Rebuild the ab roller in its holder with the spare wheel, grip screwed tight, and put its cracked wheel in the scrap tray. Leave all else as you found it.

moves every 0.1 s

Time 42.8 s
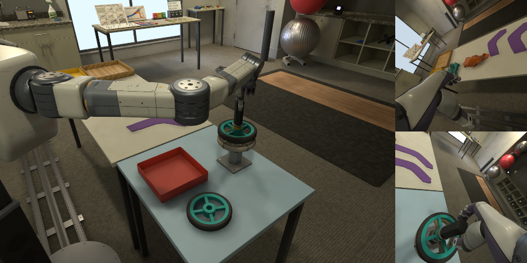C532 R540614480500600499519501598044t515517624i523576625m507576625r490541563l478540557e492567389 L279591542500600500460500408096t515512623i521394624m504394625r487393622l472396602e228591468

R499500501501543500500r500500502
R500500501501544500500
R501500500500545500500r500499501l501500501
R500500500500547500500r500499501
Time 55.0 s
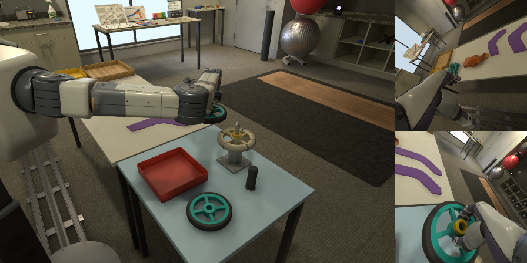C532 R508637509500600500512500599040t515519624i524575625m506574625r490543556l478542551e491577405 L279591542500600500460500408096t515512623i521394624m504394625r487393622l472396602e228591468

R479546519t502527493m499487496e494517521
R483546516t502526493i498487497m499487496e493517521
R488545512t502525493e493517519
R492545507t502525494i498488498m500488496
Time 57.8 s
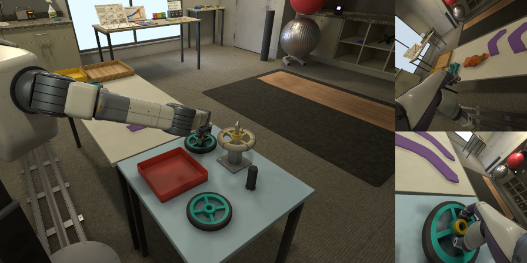C532 R500683516500600500512500599044t515517624i524576625m506576625r490543556l478542551e481598421 L279591542500600500460500408096t515512623i521394624m504394625r487393622l472396602e228591468

R499502500500500500500t500496500i500504500m500504500
Rt500493500i500507500m500507500r500498502l500499502
R500499500i500505500r500499504l501498503
R501488499t500497500i500502500m500503500r501497505l501498505
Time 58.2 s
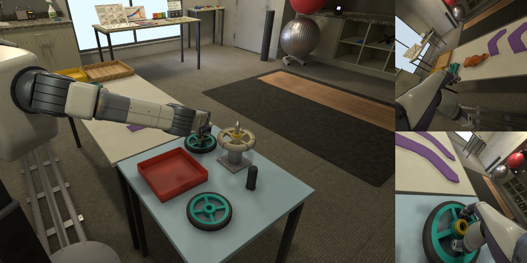C532 R499683516500600500512500599056t514511624i524582625m506582625r490541559l478540553e481598421 L279591542500600500460500408096t515512623i521394624m504394625r487393622l472396602e228591468

R501476499t501498500i500501500m500502500r500499506l500499503
R505462496
R509454492r500501503l500500502
R515451487r500500502
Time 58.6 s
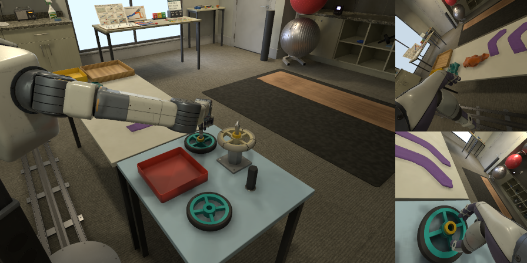C532 R502667514500600501512499599058t515510624i524583625m506583625r490541564l478539557e485591415 L279591542500600500460500408096t515512623i521394624m504394625r487393622l472396602e228591468

R517453483r500500502e512475477
R520454482499501500500l501500502
R520454482r500500501
R520454482
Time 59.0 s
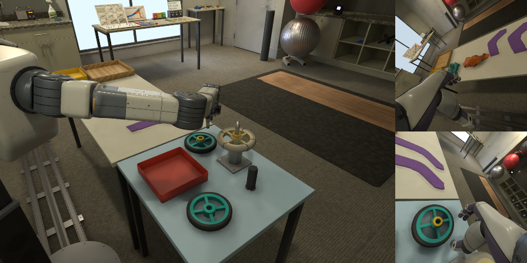C532 R509650508501600500513500599058t515510624i524583625m506584625r490540566l479539559e490582406 L279591542500600500460500408096t515512623i521394624m504394625r487393622l472396602e228591468

R520454482l500500501
R520455481
R522457479500501501500
R527463475
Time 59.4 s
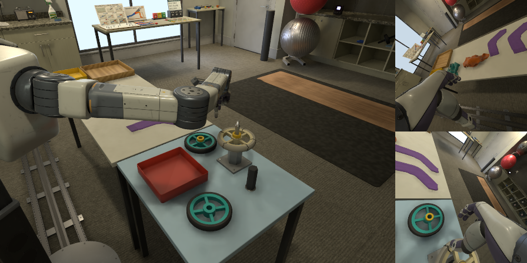C532 R519630498500600500513500599059t515510624i524583625m506584625r490540566l478539560e491575398 L279591542500600500460500408096t515512623i521394624m504394625r487393622l472396602e228591468

R532472471
R537484468
R538495466500501500500e500494485
R534506469
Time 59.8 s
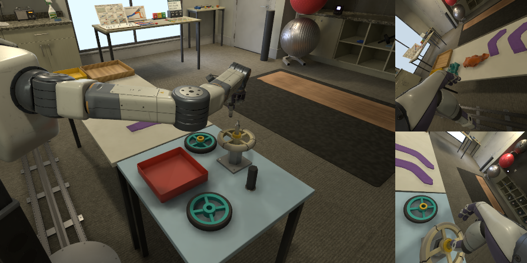C532 R534624485500600500514500599059t515510624i524583625m506584625r490540566l478539560e492573391 L279591542500600500460500408096t515512623i521394624m504394625r487393622l472396602e228591468

R528512475
R515517486
R506517495
R501511500
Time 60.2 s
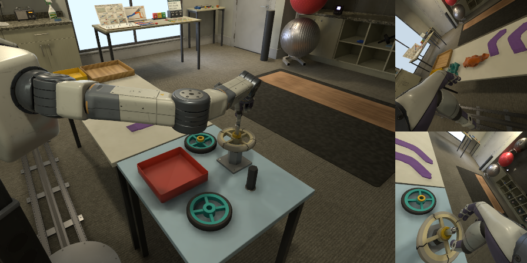C532 R539630480500600500514500599059t515510624i524583625m506584625r490540566l478539560e491574390 L279591542500600500460500408096t515512623i521394624m504394625r487393622l472396602e228591468

R500505500
R499501500
hold
hold
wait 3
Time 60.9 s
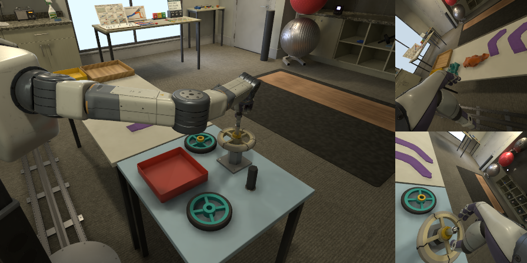C532 R539631480500600500514500599059t515510624i524583625m506584625r490540566l478539560e491574390 L279591542500600500460500408096t515512623i521394624m504394625r487393622l472396602e228591468

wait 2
R501507499500499500500
R501516499500498500500
R500525499
R500530500
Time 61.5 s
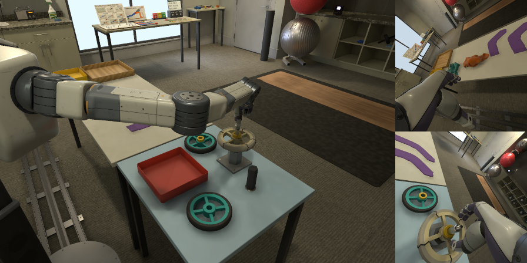C532 R539636480500600500513500599059t515510624i524583625m506584625r490540566l478539560e491576391 L279591542500600500460500408096t515512623i521394624m504394625r487393622l472396602e228591468

R500531500
R500530500
R500524500
R500518500t500506500i500494500m500494500
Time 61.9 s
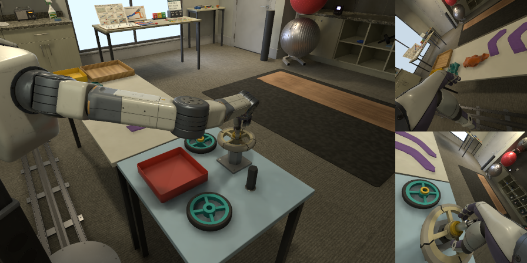C532 R539647480500600500513500599059t515510624i524583625m506584625r490540566l478539560e491580393 L279591542500600500460500408096t515512623i521394624m504394625r487393622l472396602e228591468

R501512499t500512500i500488500m500488500
R500509500t500512500m500489500
R499505500t500504499i500498499m500499499
Rt501520495i499492498m500494497r500500498l500500498
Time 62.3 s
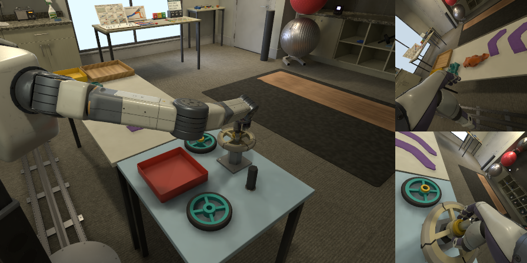C532 R539652480500600500513500599043t515517625i524575625m506575625r490540566l478539560e490582394 L279591542500600500460500408096t515512623i521394624m504394625r487393622l472396602e228591468

R500503499t503537488i498484496m500486494r500500497l501500497
Rt505542484i498478494m500481493
Rt505540485r500500497l501501497
R500495501t505542484i497474494m500478493r500500497
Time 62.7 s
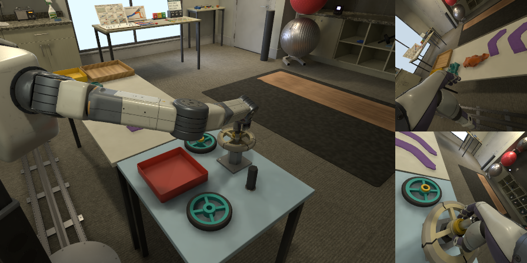C532 R539652479500600500513500599040t515521624i525576625m506575624r490540563l479540556e490582394 L279591542500600500460500408096t515512623i521394624m504394625r487393622l472396602e228591468

R500483501t505540485i497476494l500500498
R500470501t504537487i497478495m499481494r500500497l500500498e503486495
R500462500t504533490i497482496m499485496l500500498e502482492
R499459500t503528493i497485497m499487497r500501497l500501498
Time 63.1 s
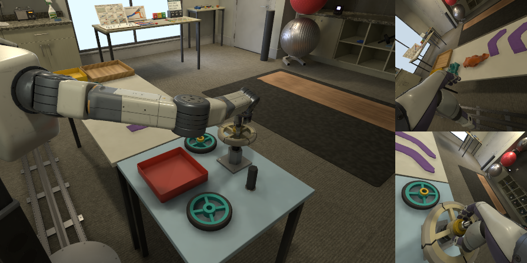C532 R540643480500600500513500599040t515520624i525575625m506574625r490540559l479540553e491577392 L280591542500600500460500408096t515512623i521394624m504394625r487393622l472396602e228591468

R499460501t503523494i498487497m500489497l500501498
R500460501t503520495i498488498m500490497r500501498
R500462501t502519496i498489498m500492498l500501499
R491466498i498488498r500501499
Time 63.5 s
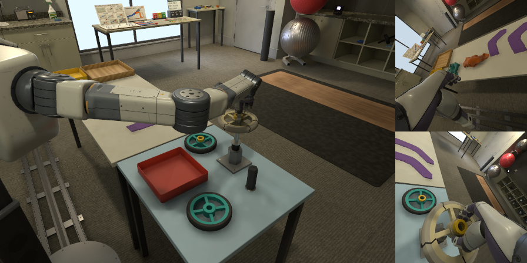C532 R539629480500600500513500599041t516519624i524575625m506574625r490541557l478541552e491573390 L279591542500600500460500408096t515512623i521394624m504394625r487393622l472396602e228591468

R475477492499502500500t502523495i498486498m500490497
R459488486499504500500t502526493i499485497m500489496r499501499
R450495482500506500500t502528492i499484496m500488496r499501499
R447500481500506500500
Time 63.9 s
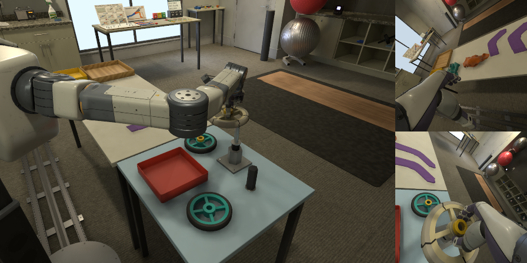C532 R525620475501600499518501598040t516519624i524575626m505573625r490542556l478542551e490569377 L279591542500600500460500408096t515512623i521394624m504394625r487393622l472396602e228591468

R446505482500506500500t502528493
R448513484500505501500
R453524485500505501500
R457533485500505501500t503527493i498486497m501489497
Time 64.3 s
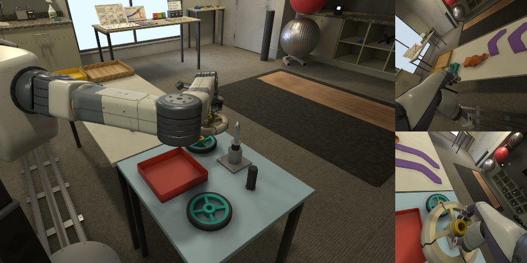C532 R504626468501600499526500597040t515519624i524574625m505573625r490543556l478542551e486566364 L279591542500600500460500408096t515512623i521394624m504394625r487393622l472396602e228591468

R459537486500505501500t503526493
R460537487500505501500
R460537486500505501500t502525494i498487497m500490497
R459537486500505500500t502524494
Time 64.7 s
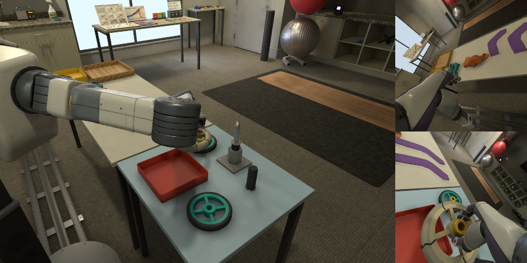C532 R490639463500600499532501595040t516519624i525574625m506574625r490543556l478542551e485565361 L279591542500600500460500408096t515512623i521394624m504394625r487393622l472396602e228591468

R459537486500505500500
R462538488500505500500
R467539489500504500500
R475535492500503500500
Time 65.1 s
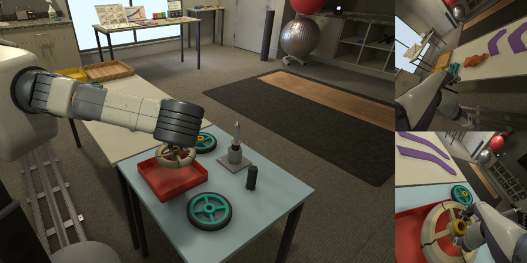C532 R472658457500600499539501592041t516519624i524575625m506574625r490543556l478542551e487569366 L279591542500600500460500408096t515512623i521394624m504394625r487393622l472396602e228591468

R485527494t502525494i498486497
R493516497
R498507499
R499501500
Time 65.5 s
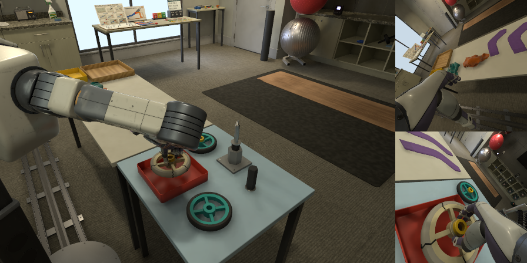C532 R468666455500600499540501592041t516519624i524575625m506574625r490543556l478542551e488573369 L279591542500600500460500408096t515512623i521394624m504394625r487393622l472396602e228591468

hold
hold
R501508500
R501518500
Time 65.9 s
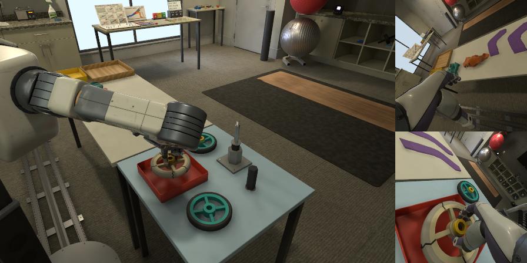C532 R468667455500600499540501592041t516519624i524575625m506574625r490543556l478542551e488573370 L279591542500600500460500408096t515512623i521394624m504394625r487393622l472396602e228591468

R500527501e503512515
R499529501e503512517
R500523501e502510513
R499516500
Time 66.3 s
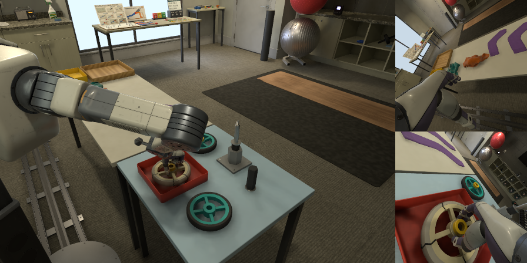C532 R468679456500600499540501592041t515519624i524575625m506574625r490543556l478542551e489578375 L279591542500600500460500408096t515512623i521394624m504394625r487393622l472396602e228591468

R499510500
R500507500t502519496i498490498m500492498
R500504500t501507499i499496499m500497499
Rt500499500i500501500m500501500
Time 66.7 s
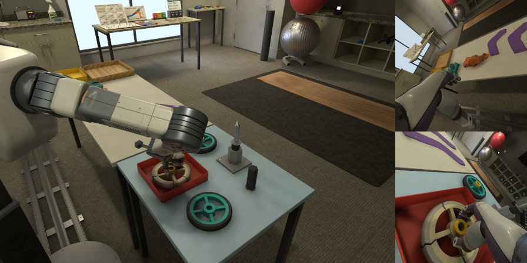C532 R468681456500600499540500592042t516518624i524575625m506574625r490543556l478542551e489580377 L279591542500600500460500408096t515512623i521394624m504394625r487393622l472396602e228591468

Rt500497500i500503500m500503500
Rt500495500i500505500m500505500
Rt500495500i500506500m500506500r500500503l501498503
R500499500t500497500i500503500m500504500r500499504l500499503
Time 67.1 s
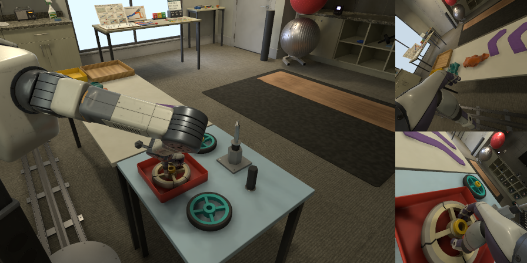C532 R468681456500600499540501592053t515512624i524581625m506580625r490542558l478541553e489580377 L279591542500600500460500408096t515512623i521394624m504394625r487393622l472396602e228591468

R500494500t499500500r500498507l500498505
R500489500t500508500i499494500m500494500r500498508l501498506
R501490500t500513500i499488500m500488500r500499506l501499505
R502494500t500512500i500488500m500488500
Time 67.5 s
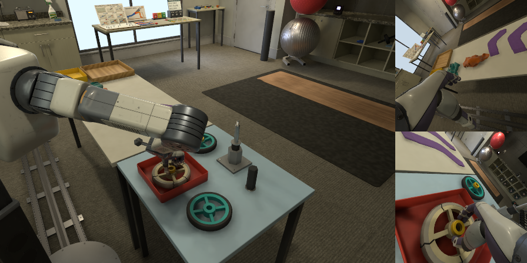C532 R468678456500600499540501592036t515521625i524573625m506572625r490540566l479539559e489578375 L279591542500600500460500408096t515512623i521394624m504394625r487393622l472396602e228591468

Rt500505499i500497499m500498499
Rt501519495i499492498m500493497r500500498l500500498
Rt504535487i498484495m499486494r500500497
Rt505540482i497478493m499481492l501500497
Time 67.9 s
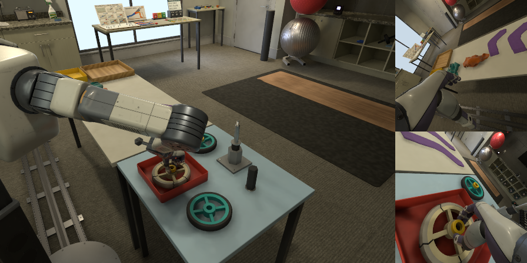C532 R468678456500600499540501592030t515526624i524572625m506570624r490540564l478539558e489578375 L279591542500600500460500408096t515512623i521394624m504394625r487393622l472396602e228591468

Rt505538483r500500497l501501497
R500493500t505537484i497477493m500481493r500500497
R500482500t504534486i498478494m500482494r500500497l501501498
R506473493500501500500t504531488i498480495m500484495r500500497l500500498
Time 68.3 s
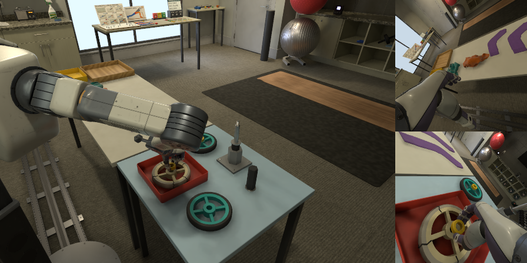C532 R468673456500600499540501592029t515526624i524571625m506569625r490540561l479540555e488576374 L279591542500600500460500408096t515512623i521394624m504394625r487393622l472396602e228591468

R515471480500502500500t503527490i498484496m500487495l500500498
R523477468500503500500t502522493i498487497m500489496r500501497l500500498
R529488461500504500500t502518495i499489498m500491497l500501498
R532497458500504500500t501516496i499490498m500492498r500501498
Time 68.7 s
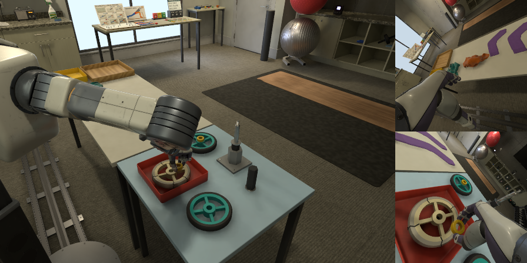C532 R477665445501600499543500590030t515525624i524572625m506569625r490541558l478541552e484566360 L279591542500600500460500408096t515512623i521394624m504394625r487393622l472396602e228591468

R533500457500505500500t501516496i499489498m500493498r500501498l500501499
R533500456500505501500
R532501456500504501500t502519495i498489497m500492497r500501499
R533500456500504500500t502521494i498488497m500491497r500502499
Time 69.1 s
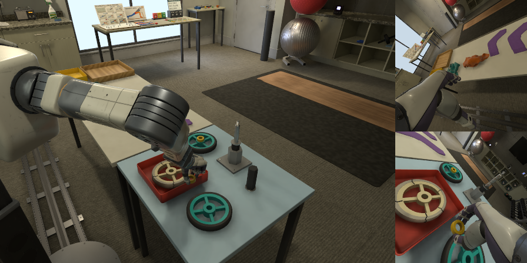C532 R492665424500600499550501587030t515524624i524571625m506569625r490542556l478541551e478556349 L279591542500600500460500408096t515512623i521394624m504394625r487393622l472396602e228591468

R533500457500505500500t503523494i498486497m500489497
R531502459500505500500t503525493
R529504462500504500500m500489496
R522508470500503500500t503523493
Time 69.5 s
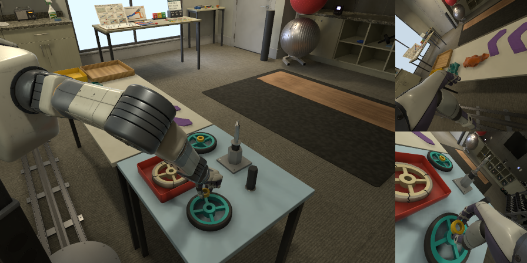C532 R504666408500600500555500584030t515525624i524571626m506569625r490543556l478542551e472553342 L279591542500600500460500408096t515512623i521394624m504394625r487393622l472396602e228591468

R513512483t502521494i498487497m500490497
R505513494t502520495i498488497m500491497
Rt502519495m500492497
R500502500t502518495i499489497
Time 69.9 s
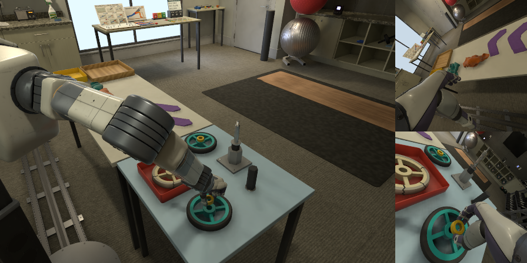C532 R506670405499600500556500583030t515524624i524571626m506568625r490543556l478542551e471557340 L279591542500600500460500408096t515512623i521394624m504394625r487393622l472396602e228591468

R500500500m500493497
hold
Rt502519495
Rt502521494i498488497m500492497
Rt502522494m500491497
hold
